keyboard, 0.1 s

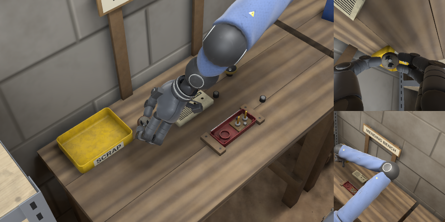R -84 877 696, -55 83 11, -8 8 -99, 36, tips 0 -30 158, 15 28 160, -15 29 160. Base. Camera 1820, -2 76 65, 100 3 0

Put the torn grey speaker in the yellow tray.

> a16 r1 s2 k3 e3 l5 x15
